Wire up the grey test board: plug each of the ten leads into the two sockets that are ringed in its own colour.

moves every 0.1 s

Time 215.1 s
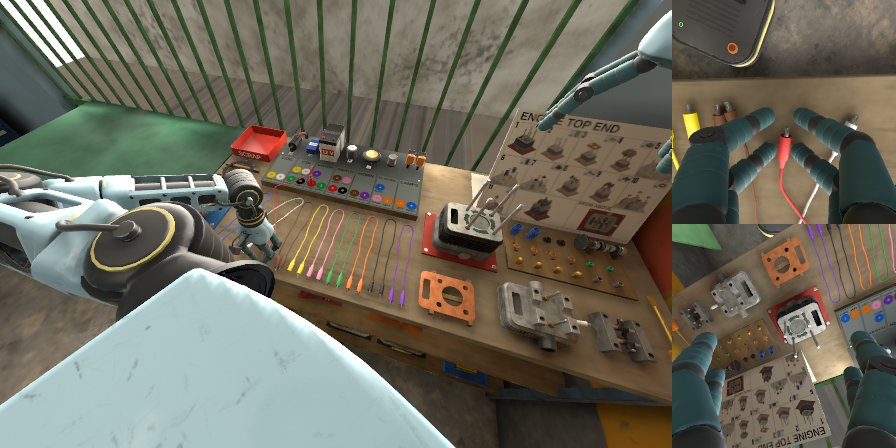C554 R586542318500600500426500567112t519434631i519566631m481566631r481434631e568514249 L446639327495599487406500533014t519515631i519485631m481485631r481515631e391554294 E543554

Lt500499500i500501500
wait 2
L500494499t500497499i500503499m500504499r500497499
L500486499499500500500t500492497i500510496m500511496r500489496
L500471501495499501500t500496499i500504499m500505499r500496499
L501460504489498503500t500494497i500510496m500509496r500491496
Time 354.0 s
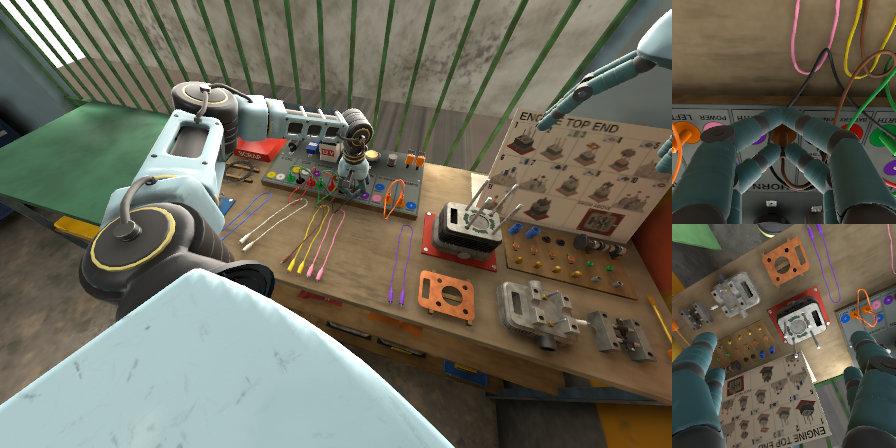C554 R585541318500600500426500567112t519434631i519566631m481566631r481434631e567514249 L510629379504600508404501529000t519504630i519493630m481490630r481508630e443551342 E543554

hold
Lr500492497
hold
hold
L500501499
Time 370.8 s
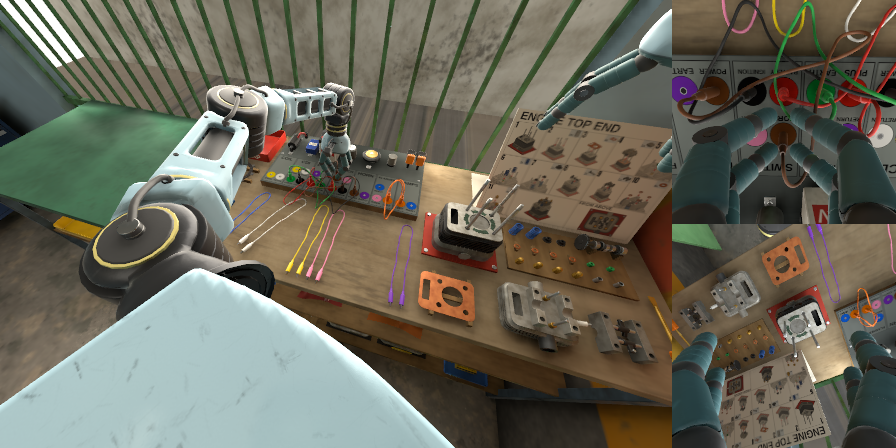C554 R585541318500600500426500567112t519434631i519566631m481566631r481434631e567514248 L496626396497599487404501529010t519513631i519486631m481487631r481514631e454552342 E543554

L500485498
L494475492498502501500
L485464482494505503500
L472463471490508505500
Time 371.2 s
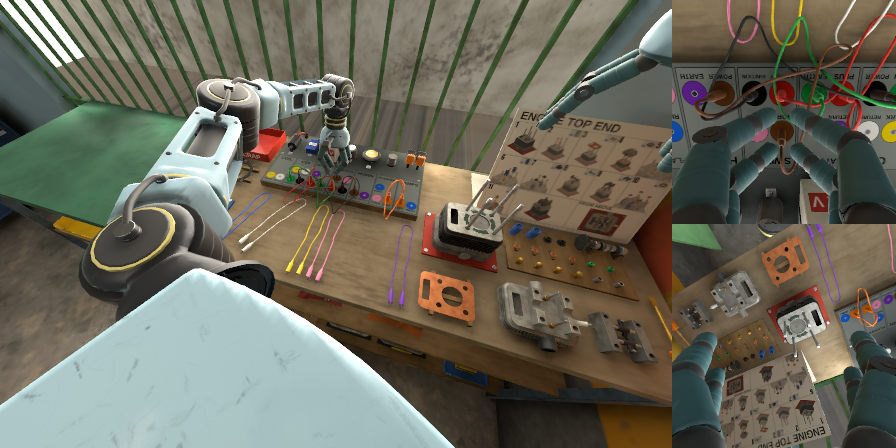C554 R585541318500600500426500567112t519434631i519566631m481566631r481434631e567514248 L494619395496599485405500531010t519513631i519486631m481487631r481514631e451549342 E543554

L462473461486511506500
L455486454483513507500
L453495451481515509500
L452501450481515510500e473500492
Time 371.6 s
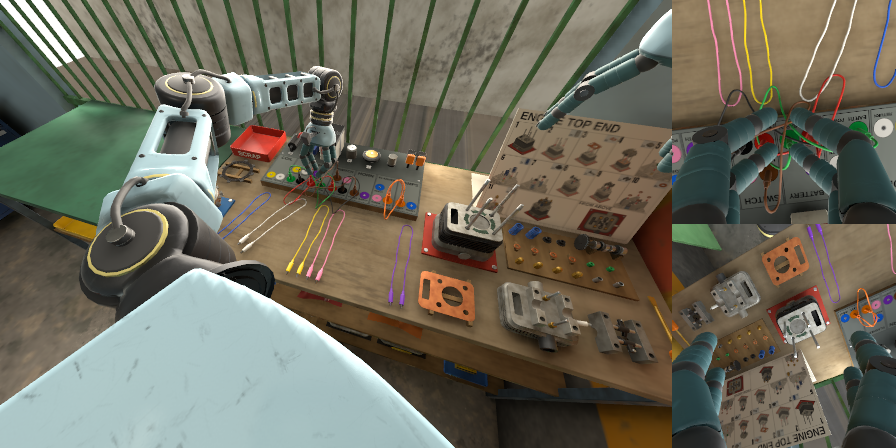C554 R585541318500600500426500567112t519434631i519566631m481566631r481434631e568514248 L481613381486594471410500544010t519513631i519486631m481487631r481514631e439547340 E543554

L453504450481515511500
L453507449482515511500
L453509449482515512500
L453512449483515513500
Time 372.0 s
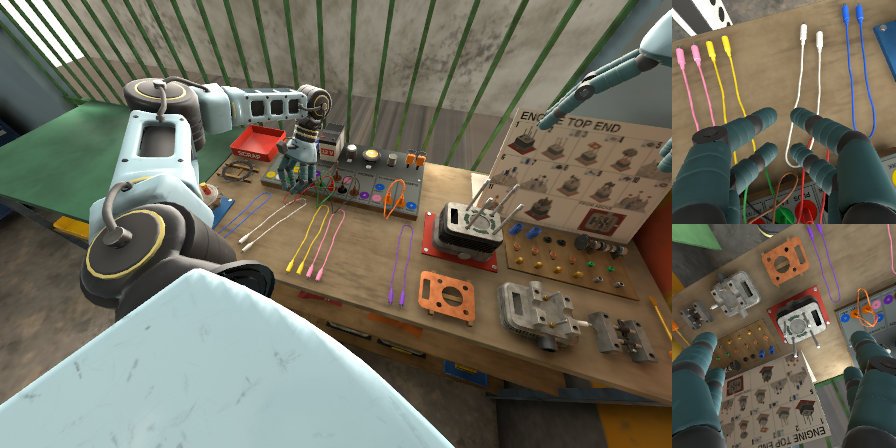C554 R585541318500600500426500567112t519434631i519566631m481566631r481434631e567514248 L465614364468584457419500559010t519513631i519486631m481487631r481514631e429548337 E543554

L454514450483515514500
L455516449484515514500
L455518449484515515500
L458517453486514514500
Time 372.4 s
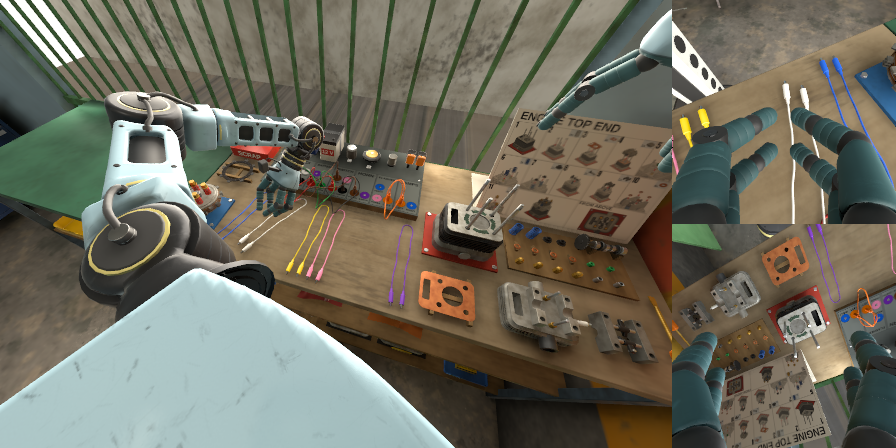C554 R585541318500600500426500567112t519434631i519566631m481566631r481434631e567514248 L451619350450571451429500571010t519513631i519486631m481487631r481514631e421551333 E543554

L463515459489512513500
L474511470492508509500
L485506482
L494502492498502502500
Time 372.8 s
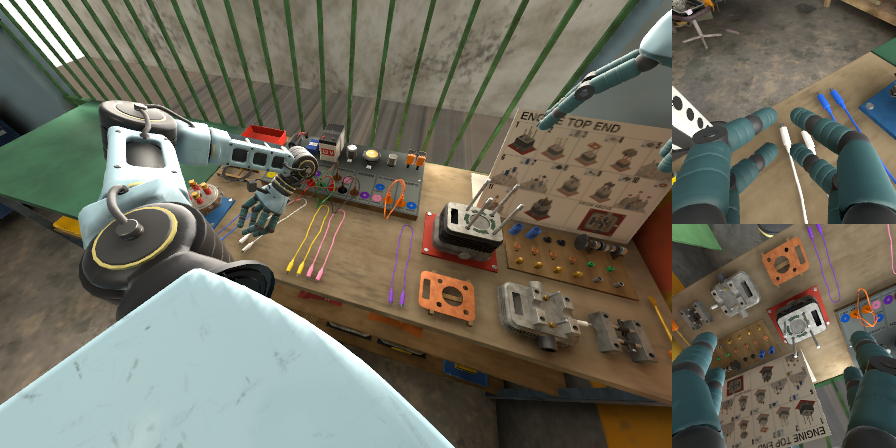C554 R585541318500600500426500567112t519434631i519566631m481566631r481434631e568514249 L439623337435557450439500579010t519513631i519486631m481487631r481514631e418553331 E543554

hold
hold
hold
L498507499498498503500i500501500
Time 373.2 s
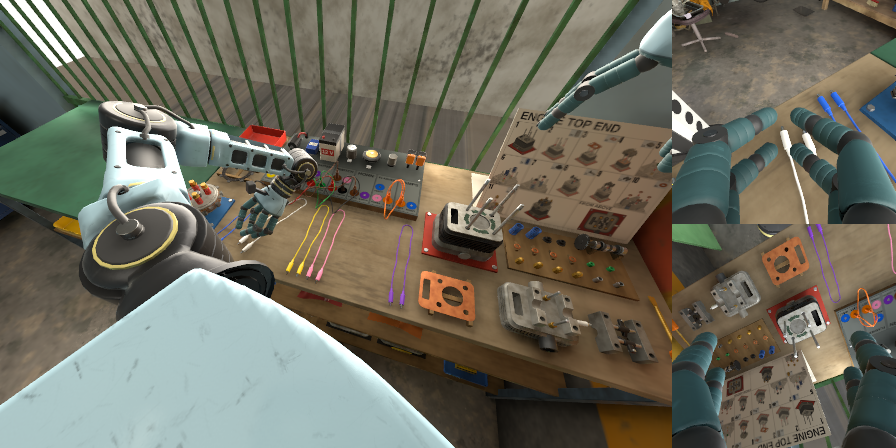C554 R585541318500600500426500567112t519434631i519566631m481566631r481434631e567514249 L438624337434556450440500580010t519513631i519486631m481487631r481514631e418553331 E543554

L496514500496496506500
L494520501494494508500e527506516
L494522502493494509500e529508515
L495523500490496512500
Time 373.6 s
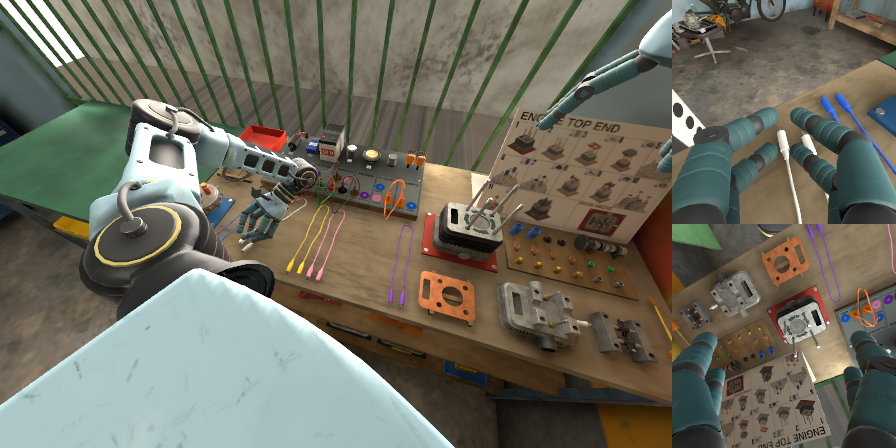C554 R585541318500600500426500567112t519434631i519566631m481566631r481434631e567514248 L436630337432545442435500576010t519513631i519487631m481487631r481514631e425555335 E543554

L497523497488498514500
L499519496489500513500
L500514496492500510500
L500507497495501506500
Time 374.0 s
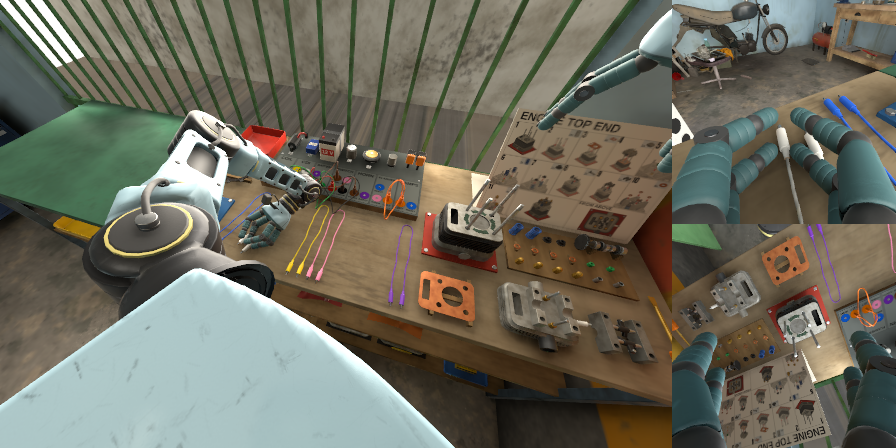C554 R585541318500600500426500567112t519434631i519566631m481566631r481434631e567514248 L436636336428527437434500575010t519513631i519487631m481487631r481514631e437562339 E543554

L500503497
hold
Lt500494500i500505500m500504500r500496500
hold
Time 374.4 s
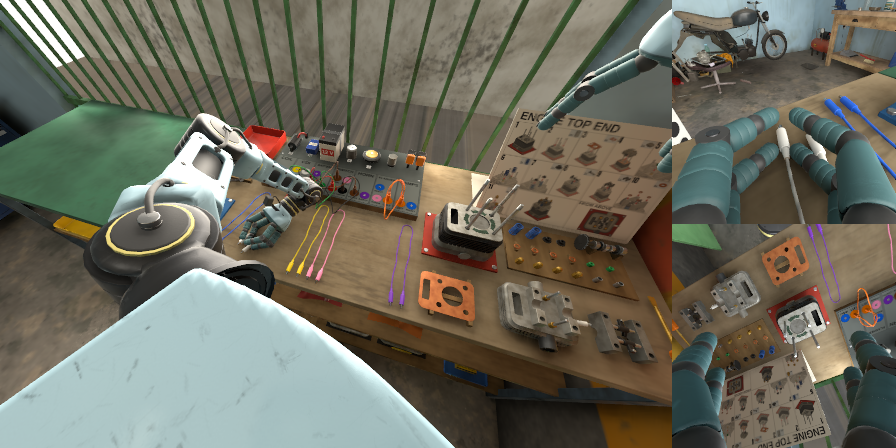C554 R585541318500600500426500567112t519434631i519566631m481566631r481434631e567514248 L436637336427525437435500576005t519510631i519489631m481488631r481512631e439563339 E543554

Lt500494500i500505500m500504500
Lt500495500i500505500m500499500r500501500
Lt500498499i500503499m500503499r500497499
L500501498t500496497i500507496m500508497r500492497
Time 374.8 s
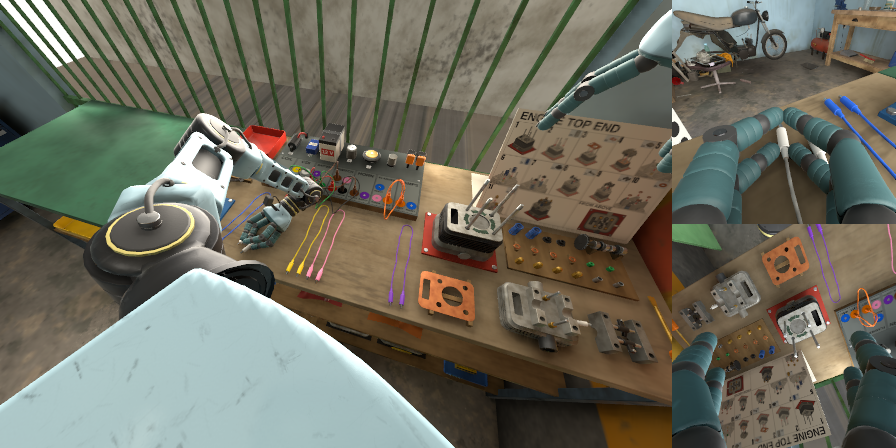C554 R585541318500600500426500567112t519434631i519566631m481566631r481434631e567514248 L436637336427526437435500576000t519506631i519493631m481489631r481511631e439563339 E543554

L500502498t500498498i500504497m500506498r500495498
Li500503498m500504498
hold
L500502499
hold
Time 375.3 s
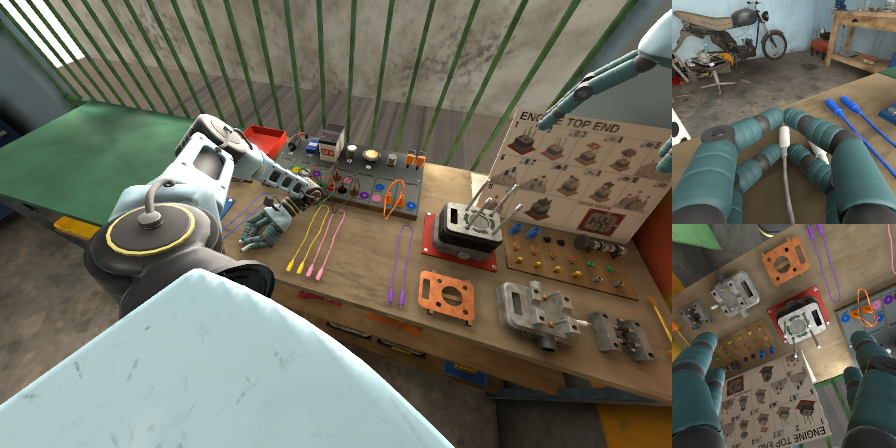C554 R585541318500600500426500567112t519434631i519566631m481566631r481434631e567514249 L436637336427525437435500576000t519506631i519493630m481490630r481511630e439564339 E543554

hold
L500500499
L500497499
L500492499
L500485500502499498500
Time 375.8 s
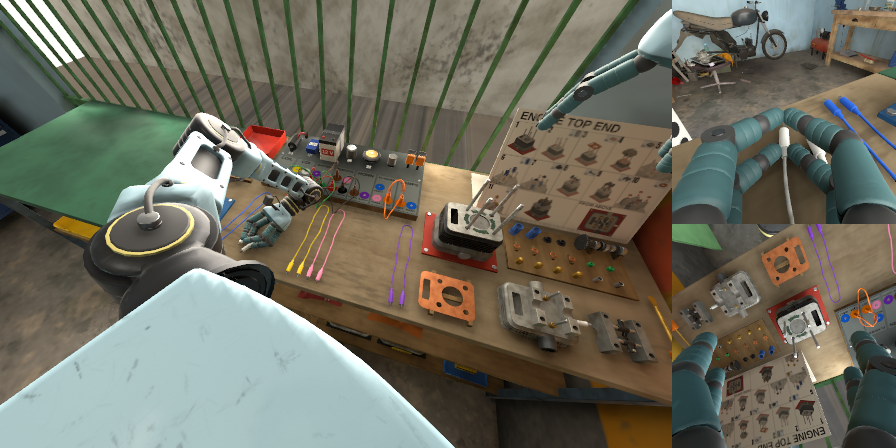C554 R585541318500600500426500567112t519434631i519566631m481566631r481434631e567514248 L436636336427526437435500576000t519506631i519493630m481491630r481510630e439563339 E543554

L500473505509498490500
L500464513516496482500
L502459527519495479500
L504459540518494482500
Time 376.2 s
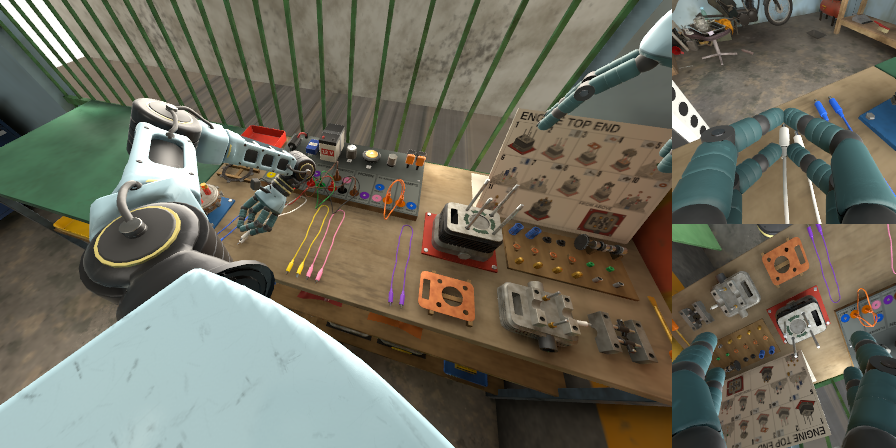C554 R585541318500600500426500567112t519434631i519566631m481566631r481434631e567514248 L436627340435546439432500573000t519506631i519493630m481491630r481510630e425554335 E543554

Re499502501 L506461550514493486500e492481496
L508465555512493488500e506483503
L509469557515491486500e507484504
L508473557520489483500
